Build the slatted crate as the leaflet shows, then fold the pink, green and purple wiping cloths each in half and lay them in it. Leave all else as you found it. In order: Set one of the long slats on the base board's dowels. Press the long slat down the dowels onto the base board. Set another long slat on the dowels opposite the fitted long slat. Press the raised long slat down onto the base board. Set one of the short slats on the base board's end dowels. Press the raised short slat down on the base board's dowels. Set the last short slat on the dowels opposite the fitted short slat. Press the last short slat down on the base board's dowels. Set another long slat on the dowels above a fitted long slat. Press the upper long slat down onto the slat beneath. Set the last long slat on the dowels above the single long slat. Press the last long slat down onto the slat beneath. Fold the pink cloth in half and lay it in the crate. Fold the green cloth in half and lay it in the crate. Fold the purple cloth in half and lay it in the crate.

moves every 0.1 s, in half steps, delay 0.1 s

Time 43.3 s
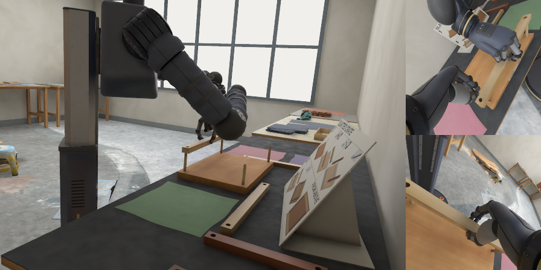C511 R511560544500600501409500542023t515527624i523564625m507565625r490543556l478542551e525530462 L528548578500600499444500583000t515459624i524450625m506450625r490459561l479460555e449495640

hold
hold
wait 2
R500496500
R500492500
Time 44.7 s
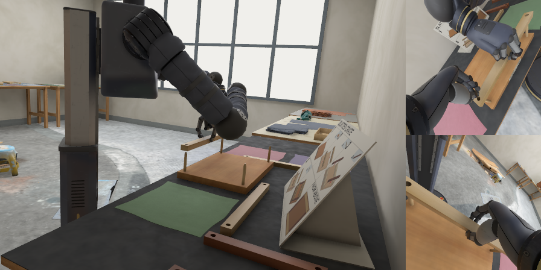C511 R511558544500600501410500543023t516527624i524565625m507565625r490543556l478542551e525529462 L529548578500600499444500583000t515459624i524450625m506450625r490459561l479460555e449495640

R500508500500504500500
R500510500
R500510500
R500510500
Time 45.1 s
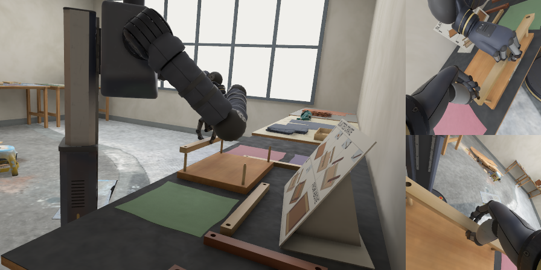C511 R512560544500600500411500545023t516527624i524565625m507565625r490543556l478542551e525530461 L529548578500600499444500583000t515459624i524450625m506450625r490459561l479460555e449495640

R498510499
R500512500
R500512500
R500510500
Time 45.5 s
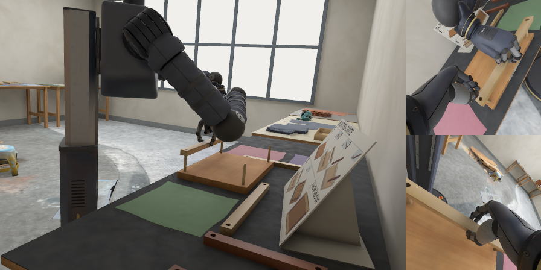C511 R512563544500600500411500545023t515527624i524565625m507565625r490543556l478542551e524531461 L529548578500600499444500583000t515459624i524450625m506450625r490459561l479460555e449495640

R500508500
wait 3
R500500500t501510498i499495499m500496499
Rt500499500i500499500m500499500
Rt500499500i500501500m500501500
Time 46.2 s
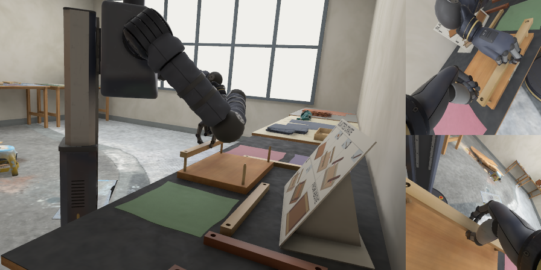C511 R512564544500600500411500545024t515526624i523565625m507565625r490543556l478542551e524532461 L529548578500600499444500583000t515459624i524450625m506450625r490459561l479460555e449495640

Rt500498500i500503500m500503500
Rt500497500i500504500m500504500
Rt500495500i500506500m500506500r500499502l500499501
R499500497t500496500r500497503l500499504
Rt500498500r500499505l500499503
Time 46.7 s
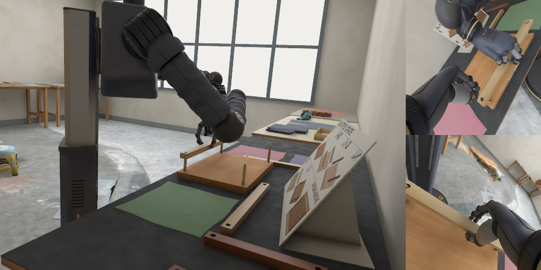C511 R512564544500600500411500545034t515521624i524570625m507571625r490542557l478541552e524532461 L529548578500600499444500583000t515459624i524450625m506450625r490459561l479460555e449495640

R500500500r500499503l501499506
Ri500501500r500500502
Rr500501504
Rr500500504l500500502
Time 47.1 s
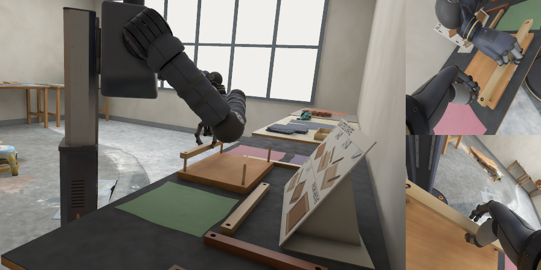C511 R512564544500600500411500545037t515520624i524573625m507572625r490541561l479540558e524532461 L529548578500600499444500583000t515459624i524450625m506450625r490459561l479460555e449495640

hold
hold
R500490500r500499501l500499501
R500474500r500499501
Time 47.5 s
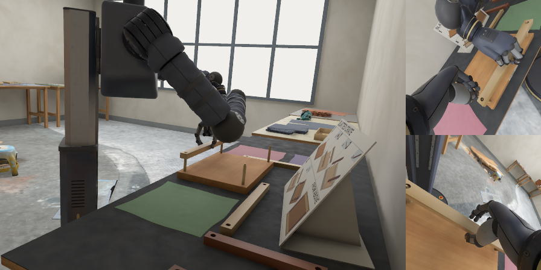C511 R512564544500600500411500545038t515520624i524573625m507572625r490541565l478540559e524532461 L529548578500600499444500583000t515459624i524450625m506450625r490459561l479460555e449495640

R500462500
R498460499r500500501
R498470499
R500486500
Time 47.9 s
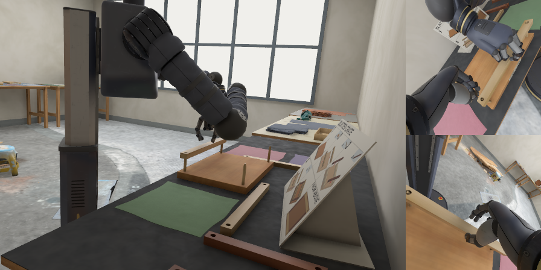C511 R511556544500600501411500545038t515520624i524573625m507572625r490540566l478539560e526529462 L529548578500600499444500583000t515459624i524450625m506450625r490459561l479460555e449495640

hold
hold
R495500491500502500500t500505500i500496500m499496500 L499502497
R489502480500504500500i500495500m499495500 L497504497
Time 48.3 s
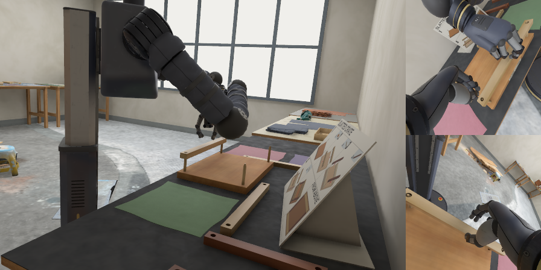C511 R511555544500600501411500546037t515520624i524573625m507572625r490540566l478539560e526529461 L529548578500600499444500583000t515459624i524450625m506450625r490459561l479460555e449495640

R483502464500508500500t500505500i500495500 L496506494
R479502449500512500500t500505500i500495500m500495500 L495510491
R475504443500514500500t500504500i500495500m500495500 L495516487
R474504440500514500500t500504500i500495500m500495500 L494520484
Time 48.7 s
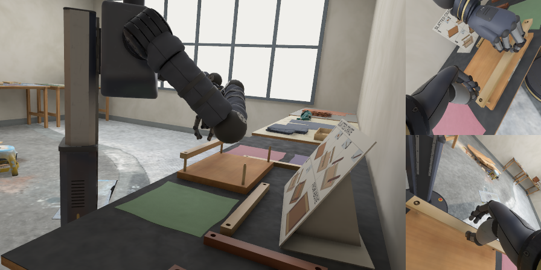C511 R507556535501600501415500552025t515527624i524566625m506566625r490540566l478539560e523532449 L528550577500600499444501583000t515459624i524450625m506450625r490459561l479460555e449496639

R472504441500514500500t500504500i500495500m500495500 L493522486
R472504441499514502500t500504500i500495500m500495500 L493522490
R474504442499514502500t500504500i500495500m500495500 L496520494
R476504447500512500500t500505500i500495500m500495500 L497516497
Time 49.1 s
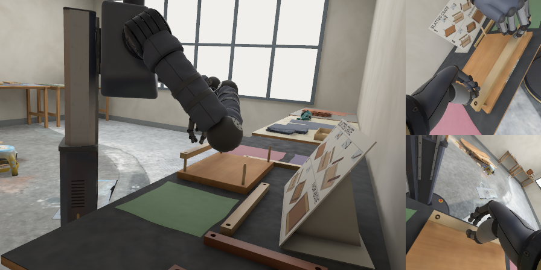C511 R501557522500600501421500561014t515532624i524560626m506560625r490540566l478539560e518533434 L526555574500600499444500583000t515459624i524450625m506450625r490459561l479460555e449498639

R482502461500508500500t500505500i500495500m500495500 L499512497
R489502475499506502500t500505500i500494500m500495500 L500508500
R494510489t500505500i500494500m500495500 L501510503
R499516497t499505500m500496500 L501516503
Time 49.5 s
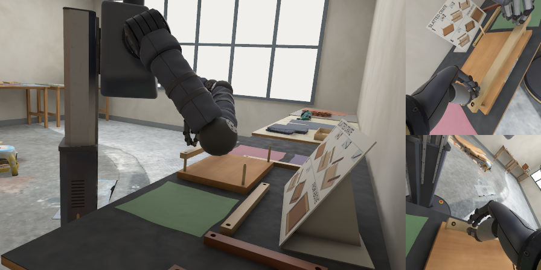C511 R497557515500600501425499566002t516537625i524554626m506554625r490540566l478539560e514533426 L526557574500600499444500583000t515459624i524450625m506450625r490459561l479460555e449499638

R500518500t499505500 L500520500
R500520500t500505499i499496499m500497499l501500499 L499520497
R500520500t502518492i497490496m499491495r500500498l501501498 L499518497
R500516500t504528486i496485493m499486492r500500497l501500497 L500516500t501490496i498505498m500505497
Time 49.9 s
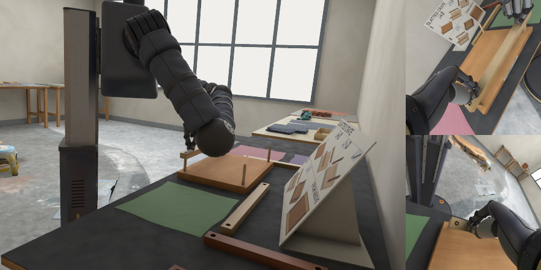C511 R497562515500600500425499566000t515541625i524551626m506551625r490540566l479539560e513534425 L526561574500600499444501583000t515459624i524450625m506451625r490459561l479460555e449501638

R500510500t503523490i497489495m499489494l501500497 L500514500t503474488i496512495m499511494
Rt502514494i497493497m500493497r500500497l501500497 Lt506462477i494519490m498517489r500499498l500500499
Rt500502499i498500500m501499500r500500497 Lt506462477i494519490m498517489l500499498
Rt500496501i499500500m502503501l500500498 L499504502r500499497
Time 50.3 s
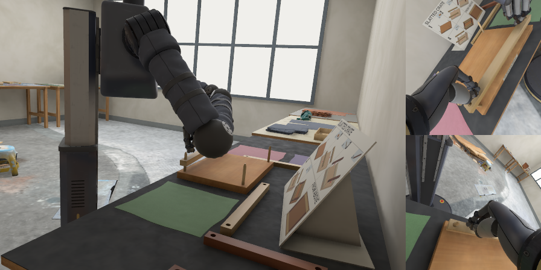C511 R497564515500600500425499566000t515549622i524549625m503546623r490540563l479539556e512534425 L526563573500600499444501583000t516456623i524451625m507452624r490459560l479460555e449501637

Ri500499500m501502501r500500497l500500498 Lr500499497l500499498
R502502501t499497500r499501498l500501499 L499508502t505468480i494517491m499515491l500499498
R502506501t499497500i500498499m500502501 L499514502t505470482i495516492m499514492r500499498
R500508500l500501500 L499516502r500499499
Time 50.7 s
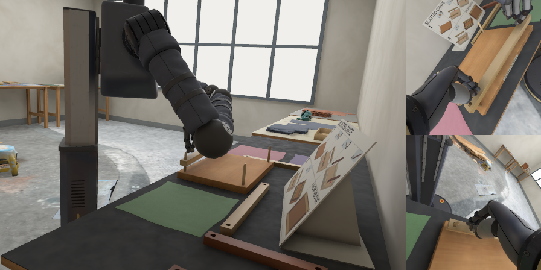C511 R497564515500600501425499566000t516547622i525551626m505548624r490540560l479539554e512534425 L527563573500600499444501583000t515454623i524452625m505453623r490458557l478458552e449502637

R500510500t499497500i500499500r500501501 L497518503t505472484i495515493m499513492l501501500
R502510501i500501500l500500501 L498520504t504473484i495515492m499512492r500500501
R502510501m499503501 L498522504t504474486i496514493m499511493
R501512503 L499524502t504476487l500500501
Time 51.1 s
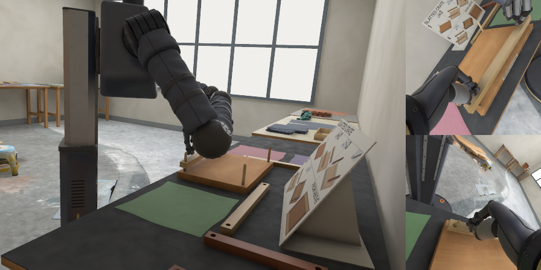C511 R497566514500600501425499566000t515545622i525549625m505547624r490541560l479540554e511534425 L527565573501600499444501583000t515454622i524452625m506453624r490457557l479459551e449502637

R501510503 L497522501t504474485m499512492
R499508502t500498500i501502501 L497518503t505466478i493516491m498516489
R498510499m500504502 L497516501r500500499l500500499
R500512500t499497500 L498518504t505467479
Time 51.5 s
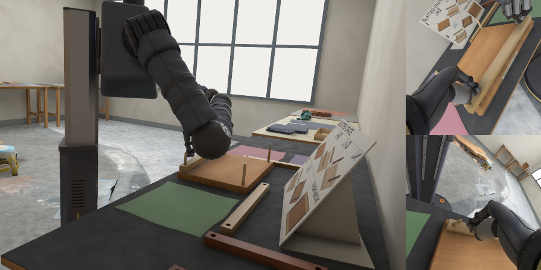C511 R497568515500600501425499566000t515545621i525549625m504548624r490542561l478540555e510535424 L526568573500600499444501583000t515452622i524452624m506453623r490457557l478459552e450504636

R502512501 L500518504i494517490
R502510501 L500520504r500499499
R502510501 L499520502t504475485i495514493m499513492r499499499l500499499
R502510501t502515495i498494497m499492496 L498518504t503480488i497511495m498510494r499499498l500499498
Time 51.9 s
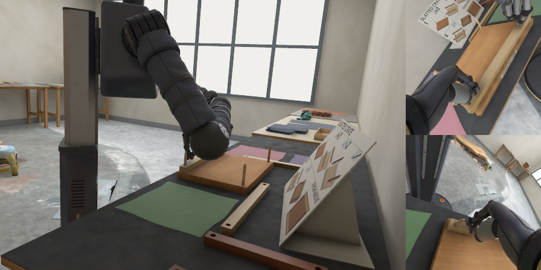C511 R497571515500600501425499566000t514542621i525550626m504551626r490542561l478540555e510535424 L526570573500600499444501583000t515452622i523452624m506453623r490457556l478459551e450505636

R500510500t504529486i495486493m499485491r500500499 L498520504t501487493i498507498m499506497r500499498
R499512502t506535479i494483490m499482488r500501498l500501498 L499522502t500494496i498502499m498503499r500499498l500499498
R502512501t504525486i495490494m499487492r500501497 L497520501t498503499i499498501m497498501r500499498
R502508501t501517490i497495497m496492495l500501498 L499514502t499505500i500497501m499497502r500500501l501500501
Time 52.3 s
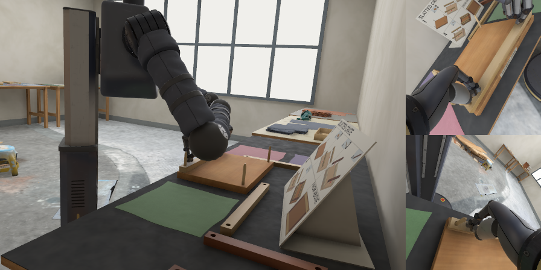C511 R497573515500600500425499566000t516547621i525545624m508549624r490542560l478540554e509536424 L526572574500600499444501583000t515453622i525453625m505453624r490456554l478458549e450505636

Rt500509495i500497499m495495498r500501497l500501498 L499512502m500496502r500501503l501502503
Rt498500498i502501501m497499500l500501498 Li501496501r500502505l501502504
Rt499490503i502506503m502504503r500501498l500501498 Li502496501r500502504l501502504
Rm502504502l501500500 Lr500501503
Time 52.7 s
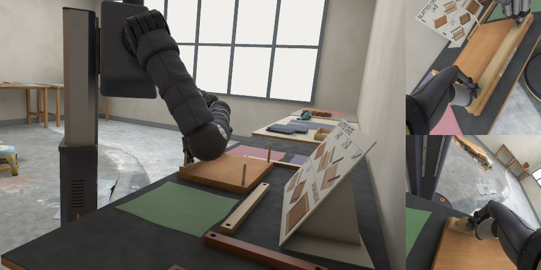C511 R497574515500600501425499566000t514549619i525546624m503548624r490543556l478542551e509536424 L526573573500600499444501583000t514457621i524453625m504452624r490458557l478459552e450506636

R500506500t498493502r500499502l501499502 L499512502t499501500l501500502
R500512500r500499503l501498503 L499516502r500500501
R500518500498500499500i502504501r500499503 L499522502t499501500m499496502
R502524501t497494501r500499502l500499502 L499522502i502494502
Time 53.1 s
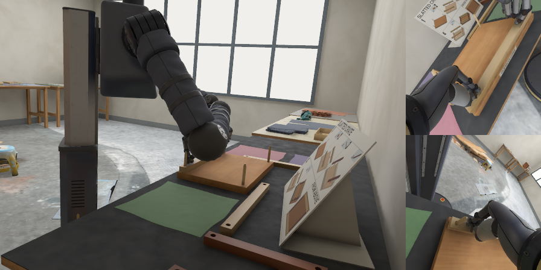C511 R497574515500600501425499566000t515547619i525547625m504548624r490542558l479541553e509536424 L526574573500600499444501583000t514458621i524454624m504452624r490458560l479460554e450506635

R503528499t497494501i503506502 L498524504t499501500
L500526504
Ri504508503m499505503r500500501 L500526504i503493503
Rt496494501 Lt499502500
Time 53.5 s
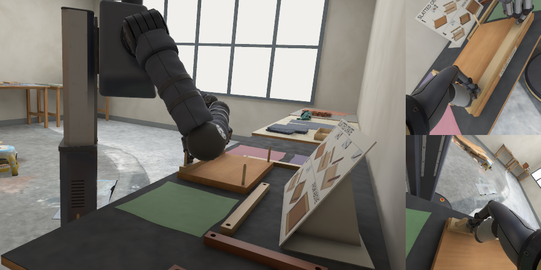C511 R496574515500600501425499566000t514545619i524545624m504547624r490541560l478540554e509536424 L526574573501600499444502583000t513458621i524455624m504452624r490458560l479459554e450506635

Lm500496503
R505518498 L500512504t499505500i504490503m499494503r500501501l500500501
R503504499 L499484502t499517502i506479505m499482505r500501503l501501502e501484507
R498492499i504509503 L503450499501496503500t499529502i506467505m498471504r500501505l500501504
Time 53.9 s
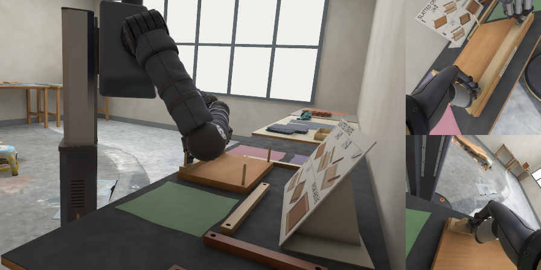C511 R497574515500600500425500566000t514545618i524545624m504547624r490541560l478540554e509536424 L526574573500600499444501583000t513461621i525450625m504450625r490459561l479459555e450505636

R496482500 L508414501500490500500t500529501i502470501m500470500r500501505l500501504
R496472498i501502501 L513412510501476498500t501519500i497484498m501479498r500501503l500501502
R498466499t502514495i497492497m500493495l501500501 L522438519500458500500t501508500i496491498m503490498r500500502l500500501
R500462500t501492503i498500500m501501500r500499506l501499505 L533466524499446502500i497497498m502497499l500500501
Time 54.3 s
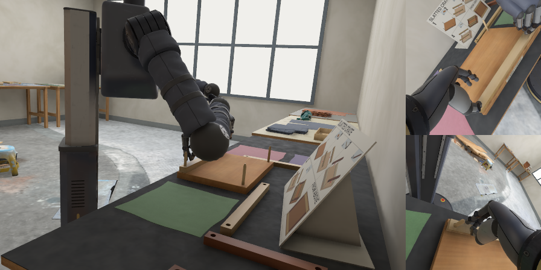C511 R496569515500600500425500566000t511540619i528553626m503552626r490541560l478540555e511535425 L529557575501600500433501574057t513490623i528419627m503417627r490460566l479461559e449499638

R502456501t501491503i499501500 L537484525500444500500t501499501i498498499m502500499
R502452501t500490503i499504501l500499504 L537492525500444500500m501501500
R498450499t501496501i499501500m501500500 L534496522500444500500m501501500
R498452499t501499501i499500500e512496512 L534498522500444500500i499500500
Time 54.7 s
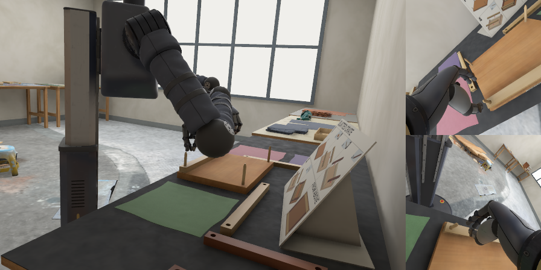C511 R496559515500600500425500566003t512534622i525552626m504553626r490540566l479539560e515533427 L537554580500600499408500539059t514490624i525417626m506416626r490460566l478461560e451501637

R500458500t501499502m501499500 L533500524500444500500i499501500
R502468501t501500502i499499500m501499500 L533498524500446500500t501499500i499501499m500501499
R500476500500500500500t501501501 L531498523502448501500
R500482500t501503500 L525498518502458501500t501499501e528510486
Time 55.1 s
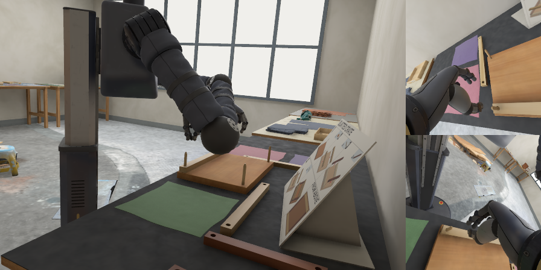C511 R496551515500600500425500566004t513533624i525552626m506552626r490540566l479539560e517532429 L544553585500600499400500499057t514490624i524418626m506417626r490460566l478461560e456505634

R500488500t501504500m500499499 L516498509500472500500e519504491
R498492499 L508500506500486500500
Rt501503501i500499500
Rt501504501m501500500
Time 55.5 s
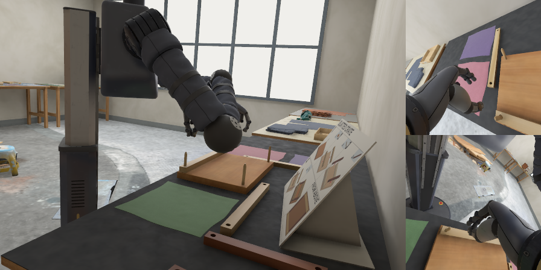C511 R496548515500600500425500566000t514537624i524551626m506550625r490540566l479539560e518531430 L547553588500600499402500480056t515489625i524418625m506418625r490460566l478461560e459506633

Rt501504500 L498500499500500500500
Rt501505499i499499499
Rt502518493i497492496m499492495r500500498l500500498
Rt505532483i495484492m498484490r500500497l501500497 B501500496
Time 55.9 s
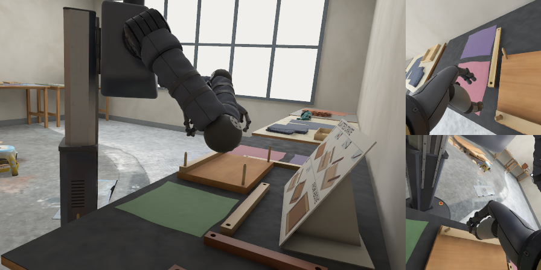C511 R496548515500600500425500566000t515540624i524550626m507551626r490540566l479539560e518531430 L547553588500600499402500480056t515489625i524418625m506418625r490460566l478461560e459506633

Rt504527487i496487494m498486492 B505500484
Rt503517492i498491496m499491495r500500497l501501497 B509500465
Rt501507497i500495498m499496498r500500497 L506502496 B513499446
Rt500499500i504499500m499501501l500500498 B516499435
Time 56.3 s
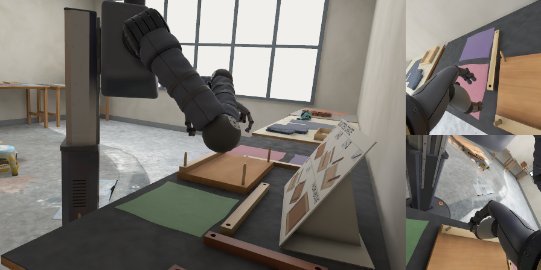C511 R499548512500600500429500570000t514544623i522550625m506549624r491540563l479539556e515531424 L554553582500600499401500486056t515489625i524418625m506418625r490460566l478461560e472506631

Rr499500497l500500498 B517499434
R501500498t500499499 B514499439
Rr499501498l500501499 B511499452
Rt500501499r500501500 B506499473
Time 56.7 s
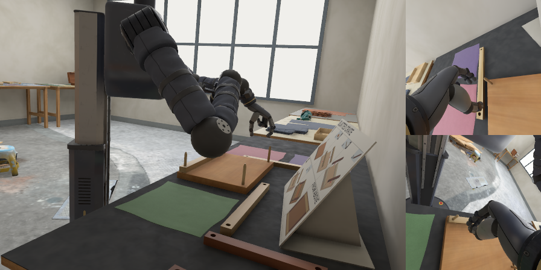C511 R506548501500600500442500581000t515542623i524550626m505550625r490540560l479540554e507531413 L573553560499600499400499503056t515489625i524418625m506418625r490460566l478461560e499506624

L497498503
R497500503m500499499l500500501 L496498505
Ri499499499
Rr500500501
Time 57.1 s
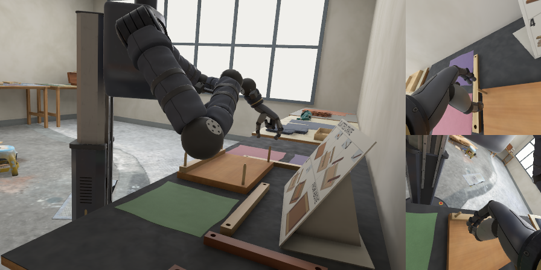C511 R506548500500600500444500583000t515541623i524550625m505550625r490541560l478540554e505531412 L575553556500600500400500506056t515489625i524418625m506418625r490460566l478461560e501506623

L503502499
Ri499499500m501499500
R500500500t499502500i499498500
hold
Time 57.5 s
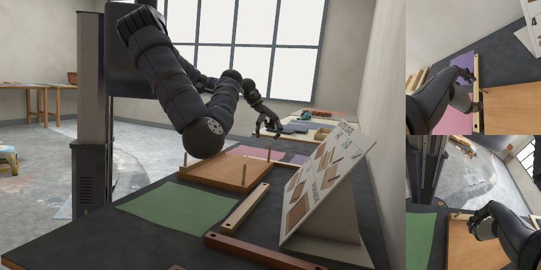C511 R507548500500600500444500583000t515541623i524550625m505550625r490541561l478540555e506531412 L575553557500600499400500506056t515489625i524418625m506418625r490460566l478461560e501506623

hold
B500500500
L504500502500494500500
R499498497 L507500503500484500500
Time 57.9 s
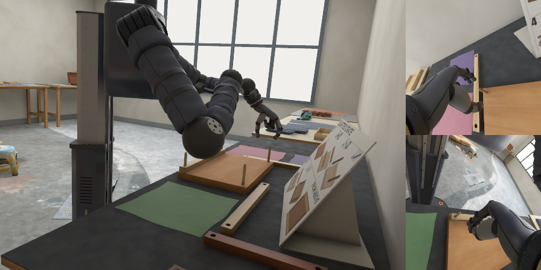C511 R507548500500600500444500583000t514541623i523550625m506550625r490541561l478540555e506531412 L575553557500600499400500505056t515489625i524418625m506418625r490460566l478461560e501506623

L515500505500472500500
R499500497499500502500 L524500506500462500500
R499500497 L531500510500452500500
L536500512502448501500
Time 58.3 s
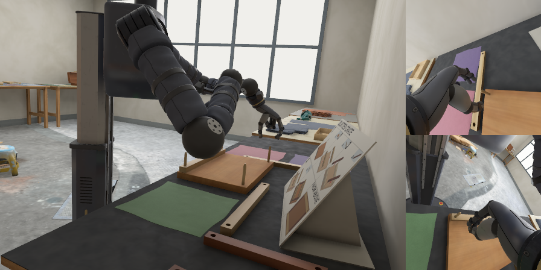C511 R506548500500600500444500583000t514541623i523550625m506550625r490541561l478540555e506531412 L578553558500600499401500486056t515489625i524418625m506418625r490460566l478461560e504508619

L542500515502448501500
L548500515501446498500e542504451
L548506515501446498500
L544516514502448501500
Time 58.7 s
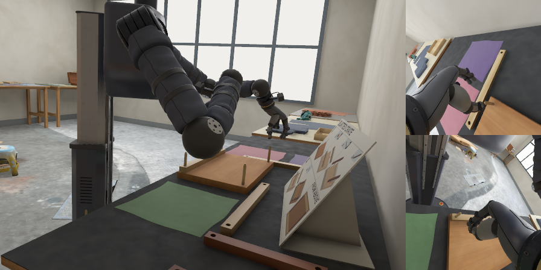C511 R506548499499600500444500583000t514541623i523550625m506550625r490541561l478540555e506531412 L588553561500600499415500447056t515489625i524418625m506418625r490460566l478461560e512510609

L538530513502448501500
L533542510500448500500
L525560509500456500500
L517572506503468499500
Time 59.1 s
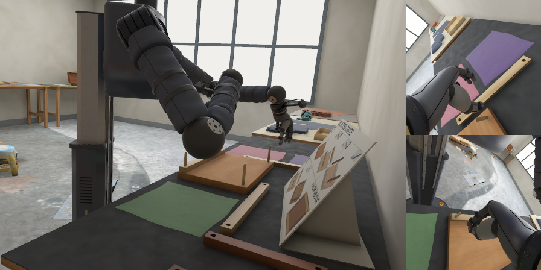C511 R506548499499600500444500583000t514541623i523550625m506550625r490541561l478540555e506531412 L596559564499600499443499418056t515489625i524418625m506418625r490460566l478461560e519513595

L509560504503482499500
L502538501e501506487
L499518502
L499504502
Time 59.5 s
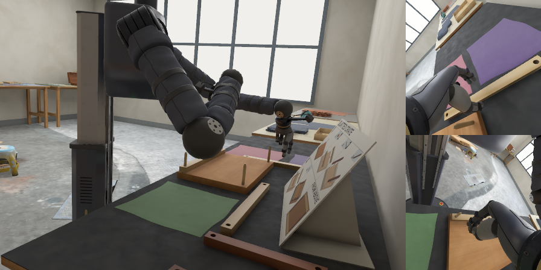C511 R506548499499600500444500583000t514541623i523550625m506550625r490541561l478540555e506531412 L599573564500600500456500410056t515489625i524418625m506418625r490460566l478461560e521516587

hold
hold
L500508500t500496500i500505500m500505500
L500516500
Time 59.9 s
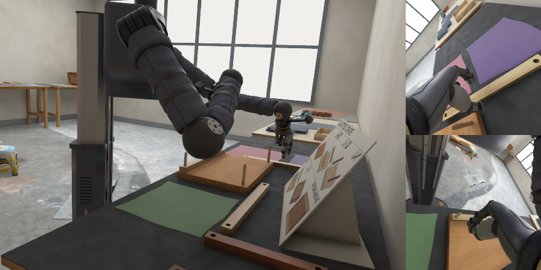C511 R506548499499600500444500583000t514541623i523550625m506550625r490541561l478540555e506531412 L599573565500600500456500410055t515488625i524418625m506418625r490460566l478461560e521517587

L498524499t500496500i500505500m500505500
L498530499t500496500i500505500m500505500
L497532501t500496500i500505500m500505500
L499532502t500496500i500505500m500505500
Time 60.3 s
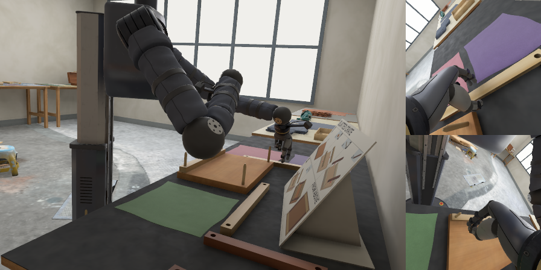C511 R506548499499600500444500583000t514541623i523550625m506550625r490541561l478540555e506531412 L599580565500600500456500410043t515483625i524425625m506425625r490460566l478461560e520519585

Rt500502499 L499526502t500496500i500504500m500505500
L498518499t500495500i500504500m500505500
L498508499t500495500i500504500m500505500
L500502500t500495500i500504500m500505500
